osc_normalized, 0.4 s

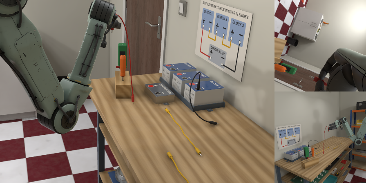R 330 502 1233, 56 76 -34, -80 60 3, 0, tips 23 43 129, 25 66 131, 8 55 75, -14 52 67. Base. Camera 375 -802 1530, 4 91 -40, 100 -3 4

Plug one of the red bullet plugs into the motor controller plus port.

[0.000, 0.000, 0.000, 0.000, 0.000, 0.000, 1.00, 0.000, 0.000, 0.000, 0.000, 0.000, 0.000, 0.000, 0.000, 0.000, 0.000, 0.000, 0.000, 0.000, 0.000, 0.000]
